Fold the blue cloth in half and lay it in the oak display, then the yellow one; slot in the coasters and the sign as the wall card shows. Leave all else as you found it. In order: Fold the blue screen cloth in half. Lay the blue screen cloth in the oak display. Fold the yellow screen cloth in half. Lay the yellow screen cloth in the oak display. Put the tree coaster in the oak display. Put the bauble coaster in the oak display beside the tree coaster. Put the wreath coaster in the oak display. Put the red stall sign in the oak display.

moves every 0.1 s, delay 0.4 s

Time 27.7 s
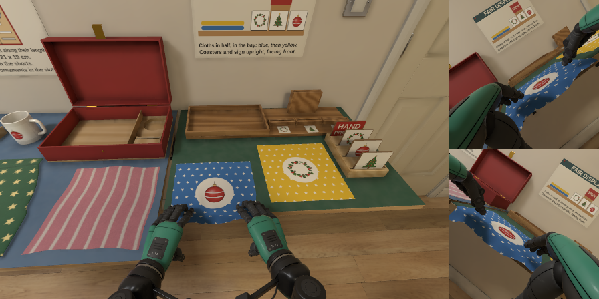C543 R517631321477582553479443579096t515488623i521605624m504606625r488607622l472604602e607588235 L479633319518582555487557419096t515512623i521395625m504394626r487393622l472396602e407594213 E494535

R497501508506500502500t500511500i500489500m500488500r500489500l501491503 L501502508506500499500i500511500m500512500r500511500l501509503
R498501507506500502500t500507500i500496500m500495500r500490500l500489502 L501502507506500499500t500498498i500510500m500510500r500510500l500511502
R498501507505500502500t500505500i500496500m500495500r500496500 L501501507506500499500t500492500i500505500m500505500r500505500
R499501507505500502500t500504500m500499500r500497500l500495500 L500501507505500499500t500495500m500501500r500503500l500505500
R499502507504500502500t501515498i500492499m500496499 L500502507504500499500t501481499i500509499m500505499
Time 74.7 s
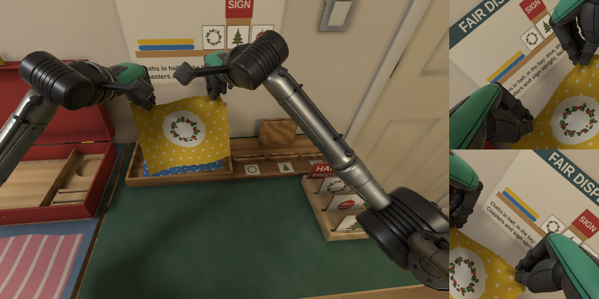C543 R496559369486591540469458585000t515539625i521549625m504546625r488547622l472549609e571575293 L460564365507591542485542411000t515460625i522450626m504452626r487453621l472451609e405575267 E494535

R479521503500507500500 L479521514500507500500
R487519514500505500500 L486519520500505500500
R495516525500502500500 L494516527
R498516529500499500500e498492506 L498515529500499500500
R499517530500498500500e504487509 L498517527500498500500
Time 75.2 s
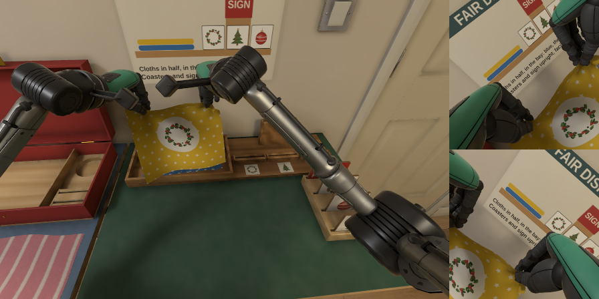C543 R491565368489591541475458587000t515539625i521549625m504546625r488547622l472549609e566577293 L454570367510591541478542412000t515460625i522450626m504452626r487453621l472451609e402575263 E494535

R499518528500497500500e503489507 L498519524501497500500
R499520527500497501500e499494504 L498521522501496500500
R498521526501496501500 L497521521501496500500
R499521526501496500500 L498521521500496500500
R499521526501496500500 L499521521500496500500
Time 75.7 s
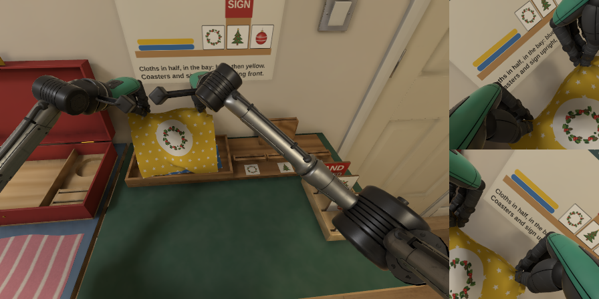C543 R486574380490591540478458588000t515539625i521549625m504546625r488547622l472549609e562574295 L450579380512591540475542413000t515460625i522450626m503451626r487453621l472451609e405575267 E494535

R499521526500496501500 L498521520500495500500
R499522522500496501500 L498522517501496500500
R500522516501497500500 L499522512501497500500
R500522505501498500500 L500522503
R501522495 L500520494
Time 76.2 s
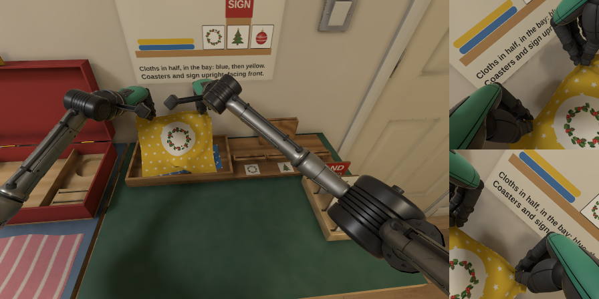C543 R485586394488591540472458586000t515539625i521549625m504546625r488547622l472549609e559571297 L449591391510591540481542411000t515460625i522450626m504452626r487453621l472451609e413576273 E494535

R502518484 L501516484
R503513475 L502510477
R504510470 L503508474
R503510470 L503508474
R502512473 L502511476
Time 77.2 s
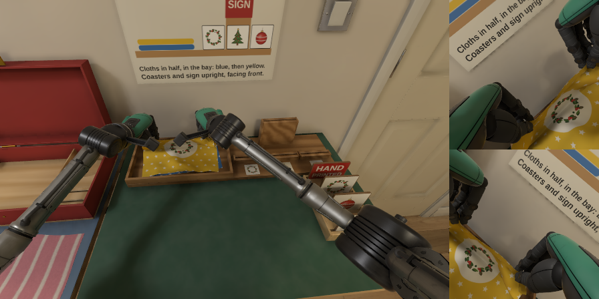C543 R486604385485591540468458585000t515539625i521549625m504546625r488547622l472549609e564582289 L449608383508591542485543411000t515460625i522450626m504452626r487453621l472451609e413586263 E494535

R501518493 L501515494
R501516494 L501514495
R501510496 L501508497
hold
hold
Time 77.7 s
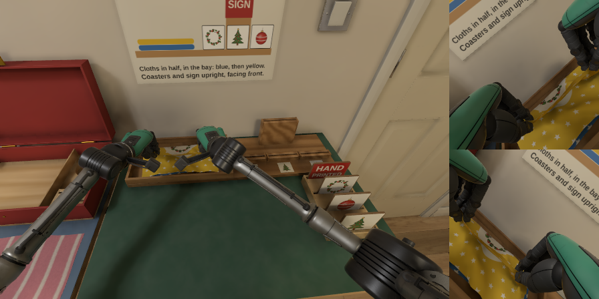C543 R487614377485591540468458585000t515539625i521549625m504546625r488547622l472549609e567588282 L450616376508591542485542411000t515460625i522450626m504452626r487453621l472451609e412590255 E494535

hold
hold
hold
R500499500t501512496i500495498m500499499r500502500l500502500 Lt501489496i499505498m501502498r500499500l500498501
Rt501503498i500505501m500507500r499509501l499505500 L500499499t501498498i499497500m500495499r499492501l499492501
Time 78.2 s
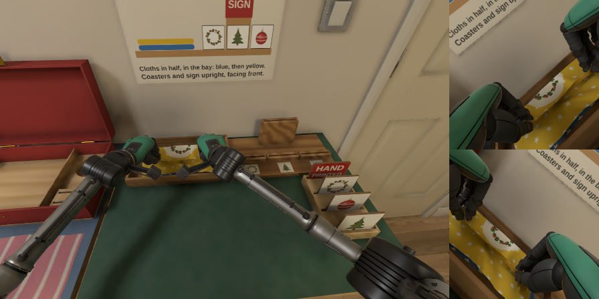C543 R487618375485591540469458585000t515539625i521549625m504546625r488547622l472549609e567590280 L450620374508591542485542411000t515460625i522450626m504452626r487453621l472451609e412591253 E494535

R500498499t500493499i500508500m500516501r500515500l499515501 L500498499t500508499i500488500m500484501r500488500l499486501
R500498499t500489499i500516500m500514500r500518501l500516500 Lt500512500m500484501r500483501l500484500
R500498499t501488500i500512499m500514500r501511499 L500498499t500513500i500487499m500488499r501489500l500490500
R500497499t500493500i500511499m500507499l501506499 L500497499t500507501i500493500m500496499r500493500l501494499
R500493496t500498500i500504500m500504500l500503500 L500493496t500502500l501497499e496497499
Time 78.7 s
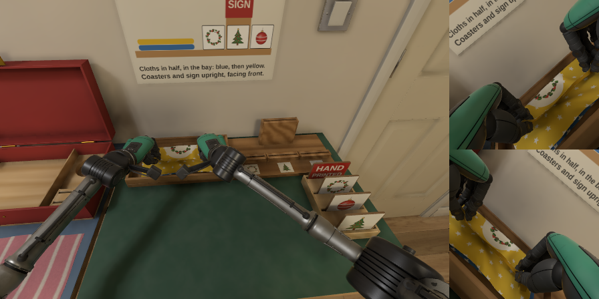C543 R487618375485591539469458585000t515539625i521549625m504547625r487549622l472551609e567590280 L450620374508591542484542411000t515460625i521449626m504450626r487451622l472449610e412591253 E494535

R501489494r500501500l500502500 L500489494e494497497
R501485491 L501485491e493498496
R501484489 L501484489e493499495
R501481486 L502481485e492498492
R501479481 L502479479
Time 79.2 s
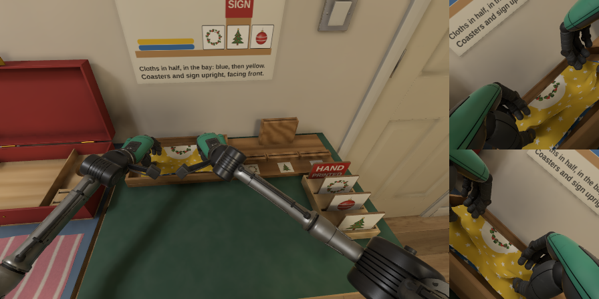C543 R487616374485591539469458585023t515528624i521565625m504565625r488565621l472567609e568590280 L450618373508591541485542411023t515472625i521434625m504435626r487435622l472433609e411590253 E494535

R502477472 L503478469
R503478465 L504478461
R504478462 L505478457
R503478462 L505479457
R503482468 L504482464
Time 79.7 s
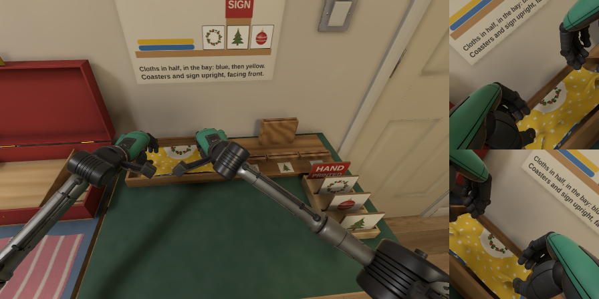C543 R488607368485591540469458585023t515528624i521565625m504566625r488566621l472568609e571590278 L451609366508591542485542411022t515471624i521434626m504435626r487434622l473432609e407590249 E494535

R502487476e507500497 L503486473499500501500
R501493487e504499500 L502493485
hold
hold
hold
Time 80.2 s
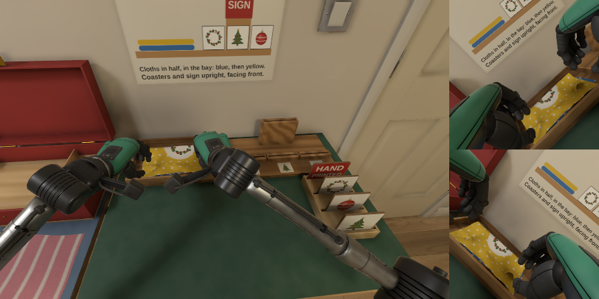C543 R490596349485590540469457585023t515528624i521565625m504565625r488566621l472568609e576593273 L453598346508590542485543411022t515471624i521434626m504435626r487434622l473432609e400588236 E494535

hold
hold
R499507512t500496500i500504500m500504500r500504500l500504500
R498515525
R498520535
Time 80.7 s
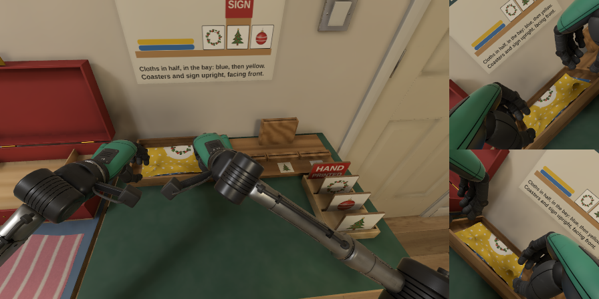C543 R490595346485591539469458585023t515528624i521565625m504565625r488566621l472568609e578592273 L453596342507591541485542411022t515471624i521434626m504435626r487434622l473432609e399588234 E494535

R498522538
R498523538
R498523535
R498522526
R499522517
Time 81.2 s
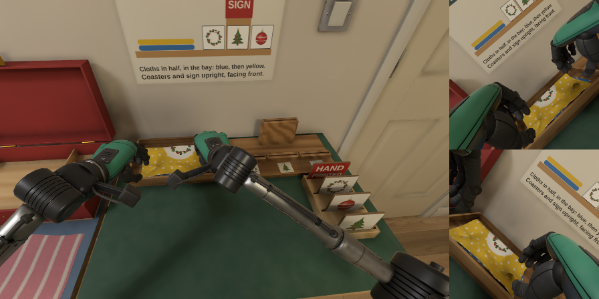C543 R489601357486591539468458585030t515525624i521569625m504569625r488570621l472572609e575592275 L453596342507591541485542411022t515471624i521434626m504435626r487434622l473432609e399588234 E494535

R499521509
R499518506e498500500
R500510503
hold
hold
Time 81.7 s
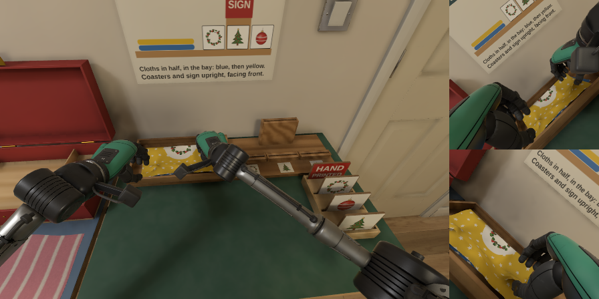C543 R488613371486591539468458585030t515524624i521569625m504569625r488570621l472572609e570591278 L453596342507591541485542411022t515471624i521434626m504435626r487434622l473432609e399588234 E494535

hold
R500500500
hold
L500499500
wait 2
R500502503
R500504507
R500504510
R499502511
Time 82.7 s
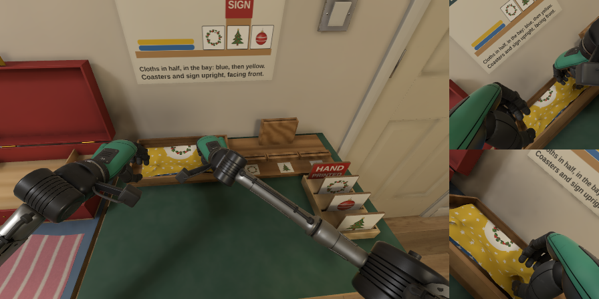C543 R488617372485591539469458585030t515524624i521569625m504569625r488570621l472572609e569591279 L453596342507591541485542411022t515471624i521434626m504435626r487434622l473432609e399588234 E494535

R499501511
R499500510
R500499507
hold
hold
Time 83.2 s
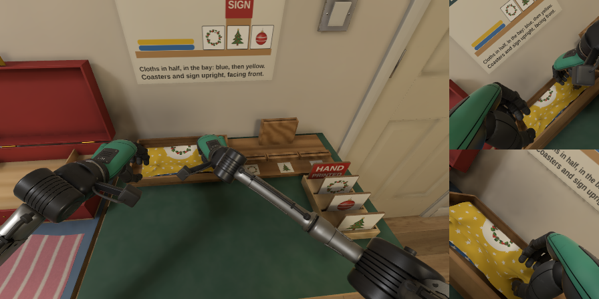C543 R487619376485591539469458585030t515524624i521569625m504569625r488570621l472572609e567590280 L453596342507591541484542411022t515471624i521434626m504435626r487434622l473432609e399588234 E494535

hold
hold
R500500498t500501500m500499500l500499500
R501499497t500505500i500496500m500495500r500496500l500495500
R501499496
R501499496i500496500m500495500r500496500l500495500
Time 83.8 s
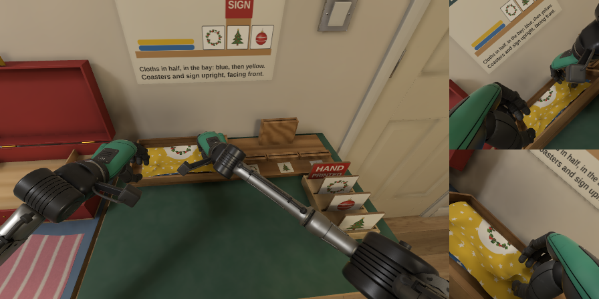C543 R487619379485591539468458585030t515524624i521569625m504569625r488570621l472572609e566589282 L453596342507591541484542411022t515471624i521434626m504435626r487434622l473432609e399588234 E494535

R501500497t500504500i500496500m500495500r500496500l500494500
R502500498i500496500m500495500r500496500l500494500
R501500497t500503500i500496500m500495500r500496500l501494500
R501500497t500504500i500496500m500495500r500496500l501494500
R501500497t500504500i500496500m500495500r500496500l500494500
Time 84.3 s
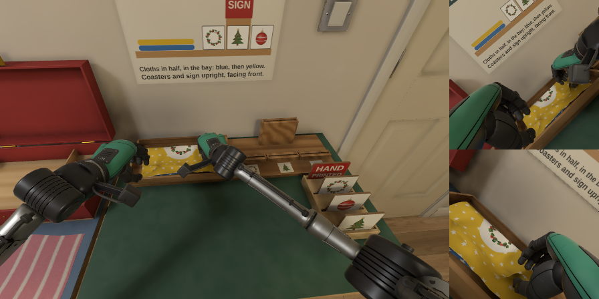C543 R488619377485591539469458585021t515529624i521565625m504564625r488566621l472566609e566589281 L453596342507591541484542411022t515471624i521434626m504435626r487434622l473432609e399588234 E494535

R501501498t500504500i500496500m500495500r500496500l500494500
R501500498t500504500i500495500m500495500r500496500l500494500
Rt500504500i500495500m500495500r500496500l500494500
R500500500t500504500i500495500m500494500r500495500l500495500
Rt500504500i500495500m500494500r500495500
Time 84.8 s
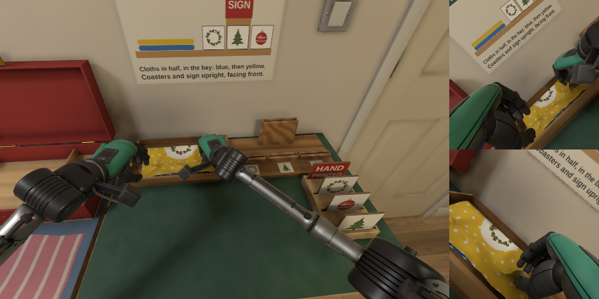C543 R488619376485591540469458585008t515535624i521559625m504556625r488560621l472557610e567590280 L453596342507591541484542411022t515471624i521434626m504435626r487434622l473432609e399588234 E494535

Rt500505500i500495500r500495500
Rt500506500i500494499r500495500
Rt500508499i500494498r500495500
Rt500506498i499496498m501497498
Rt500510497i499494498m501496498
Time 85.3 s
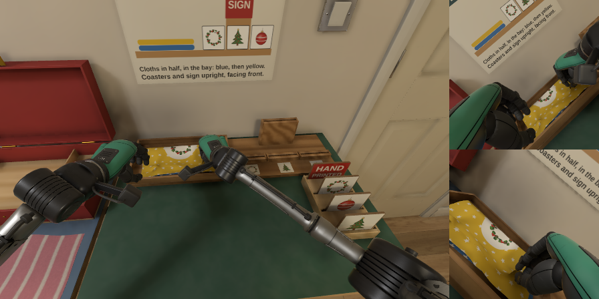C543 R488619375485591539469458585000t515538625i521553626m504549626r488553622l472549610e568590280 L453596342507591541484542411022t515471624i521434626m504435626r487434622l473432609e399588234 E494535

Rt500513495i499492497m501495497
hold
hold
Rm500496498
hold
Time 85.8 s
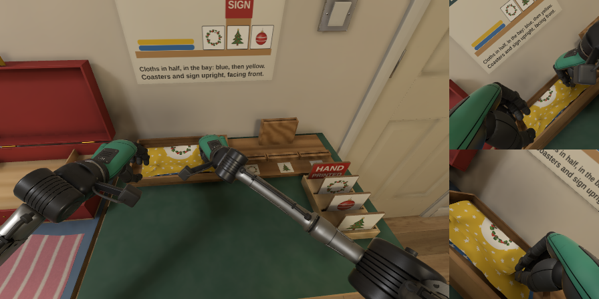C543 R488619375485591539469458585000t515540625i521551626m504548626r488547622l472549610e568590280 L453596342507591541484542411022t515471624i521434626m504435626r487434622l473432609e399588234 E494535

hold
R500499499
R501499495
R501499492
R501499490
R502500489
R502500489
R501499490
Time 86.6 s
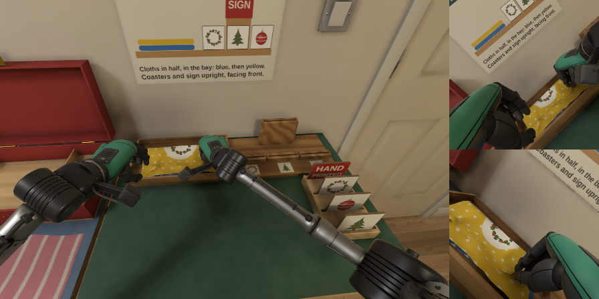C543 R489619374485591539468458585000t515540625i522551626m504548626r488547622l472549610e568590279 L453596342507591541485542411022t515471624i521434626m504435626r487434622l473432609e399588234 E494535

R501500494
hold
hold
hold
hold
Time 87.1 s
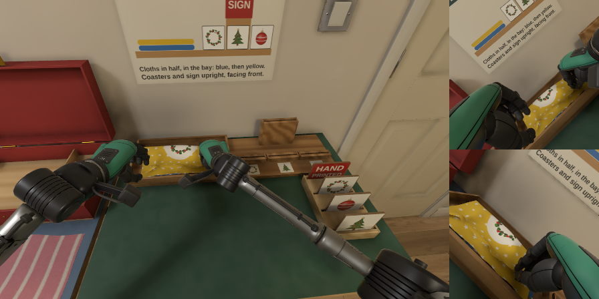C543 R489619369485591540469458585000t515540625i522551626m504548626r488547622l472549610e571592276 L453596342507591541484542411022t515471624i521434626m504435626r487434622l473432609e399588234 E494535

hold
hold
hold
hold
hold
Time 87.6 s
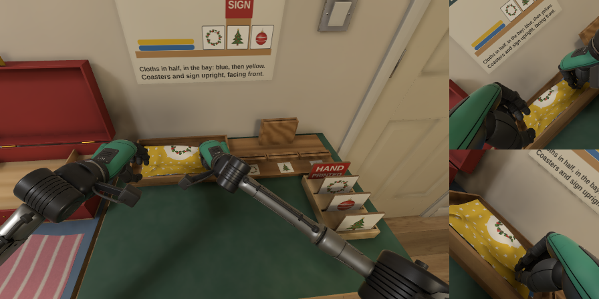C543 R489619369485591539469458585000t515540625i522551626m504548626r488547622l472549610e571592276 L453596342507591541484542411022t515471624i521434626m504435626r487434622l473432609e399588234 E494535

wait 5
R500499500
R500498500t500508497i499497499m500500499r499503500l500503500
R500497500t500498499i499505500m500508500r499511501l499508500
Rt500491499i499512500m500512499r500515500l499515501
R500498500t500489500i500515501m500514500l500515500
R500497499i500510499m500510500r501508500l502506499
R500493497t500496500i500503499l501503499
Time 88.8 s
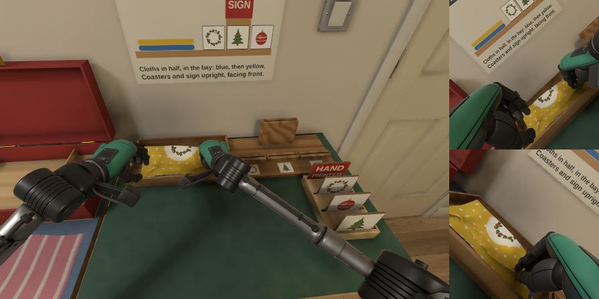C543 R489618369485591539469458585000t515540625i522551626m504548626r487548621l472550610e571592276 L453596342507591541484542411022t515471624i521434626m504435626r487434622l473432609e399588234 E494535

R501490494i500499499
R501486492l500502500
R501483489
R501478484e509498500
R501475478
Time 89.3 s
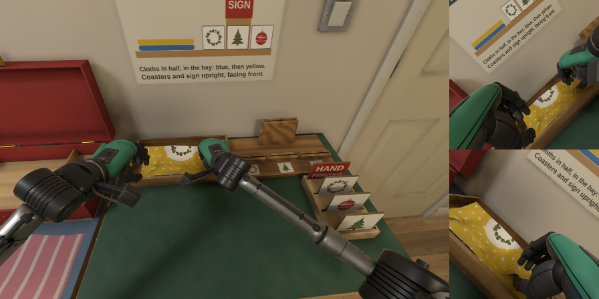C543 R489616368485591540469458585019t515530624i521564625m504564625r488564622l473564609e571592276 L453596342507591541484542411022t515471624i521434626m504435626r487434622l473432609e399588234 E494535

R500471469
R500469463
R500472465
R500479473
R500489485
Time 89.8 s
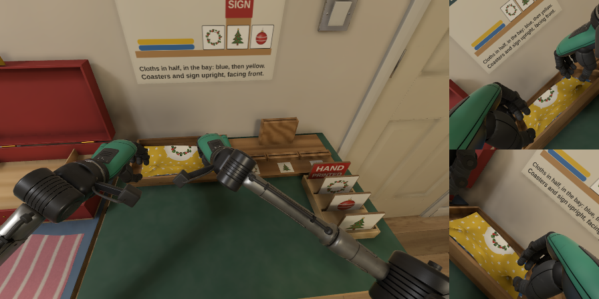C543 R490605359485591540469458585019t515530624i521563625m504564625r488564622l473566609e575592275 L453596342507591541484542411022t515471624i521434626m504435626r487434622l473432609e399588234 E494535

R500496495
R500499499
hold
hold
R500495500e497498497 L500495500e501497499
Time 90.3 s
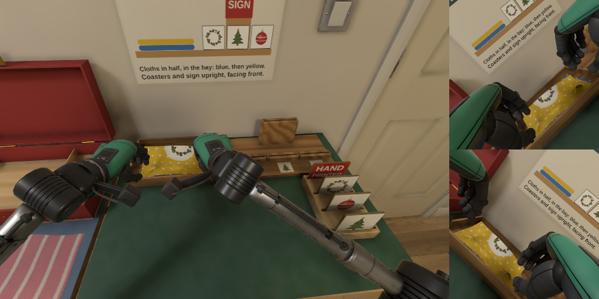C543 R490594346485591540469458585019t515530624i521563625m504564625r488564622l473566609e577593272 L453596342507591541484542411022t515471624i521434626m504435626r487434622l473432609e399588234 E494535

R500487500e492495491 L500487500501500500500e504492497
R500479499501500500500e489489487 L500479499e506485496
R500475498e488485486 L500474499e507482497
R500472499e488483488 L500472499e506480499
R500476500e490482490 L500476500e505480498
R500479501e492481491 L500478500e505480498
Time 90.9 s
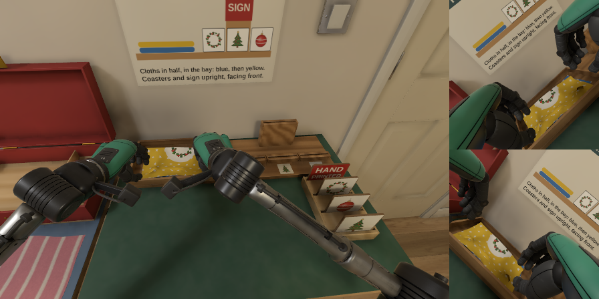C542 R490594347485591539469458585019t515530624i521563625m504564625r488564622l473566609e575594271 L453596343507591542484542411022t515471624i521434626m504435626r487434622l473432609e399588234 E494535

R500480501e494481492 L500480500e505480497
R500480499e494481492 L500480500e504480498
R500480499e493481492 L500480500e504481498
R500480500e492481492 L500480500e505481498
R500481500499500500500e492482491 L500481500e505481498
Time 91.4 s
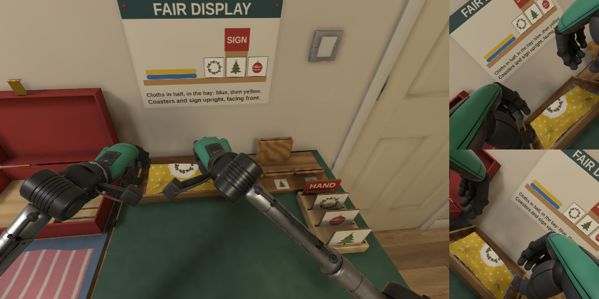C540 R489593351485590540469457585019t515530624i521563625m504564625r488564622l473566609e569598270 L453595347507590542485543411022t515471624i521434626m504435626r487434622l473432609e402591238 E494535

R500484500e492483489 L500484500e505482497
R499491500e492486488 L500490500e505485496
Re494494491 L500497500e504493497
L500501500499500500500
hold
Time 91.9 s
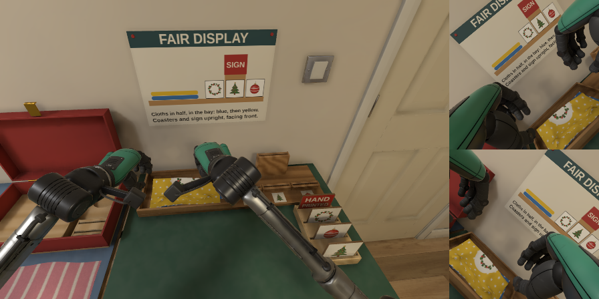C538 R489595355486591540469458585019t515530624i521563625m504564625r488564622l473566609e565600270 L452597351507590542484543411022t515471624i521434626m504435626r487434622l473432609e404593240 E494535

hold
hold
R513502495498501500500t500495500i500505500m500505500r500505500l500505500e514499499
R527506491497502499500t500494500i500506500r500506500l500506500e524500494
R540510489495503499500e530501486
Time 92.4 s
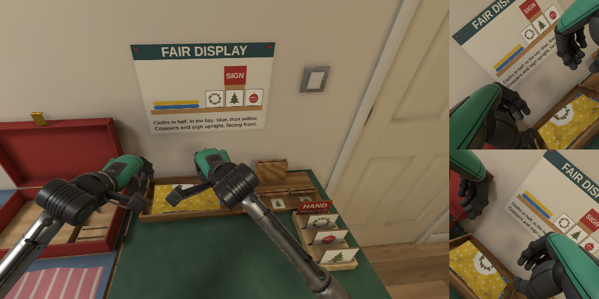C537 R489598356486591539469458585019t515530624i521563625m504564625r488564622l473566609e563602267 L452600352507591541484542410022t515471624i521434626m504435626r487434622l473432609e405594240 E494535

R547512487494504499500m500502500
R550513486493504498500
R551514486493504498500
R551513486493505498500
R551513486493505498500
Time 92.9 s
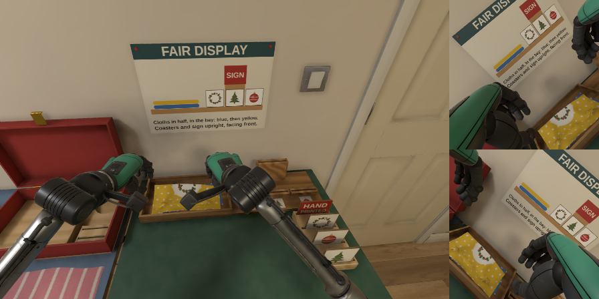C537 R499600353487592536471462588029t515525624i521569625m504568625r488569622l473571609e571602264 L452599352507591541484542411022t515471624i521434626m504435626r487434622l473432609e405594240 E494535

R551513486493505498500
R551514486493504499500
R550514486493504499500
R550513486493505498500
R551513486493505498500
